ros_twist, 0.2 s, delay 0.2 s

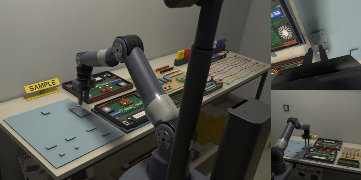R 659 -68 61, 0 0 -100, -1 100 0, 24. Base. Camera -409 768 809, 59 -67 -44, -71 -70 10

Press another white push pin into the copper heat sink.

twist: {linear: {x: -0.003, y: 0.002, z: -0.005}, angular: {x: 0.00, y: 0.00, z: 0.00}}
gripper: {position: 0.024}
cmd_vel: {linear: {x: 0.000, y: 0.000}, angular: {z: 0.00}}
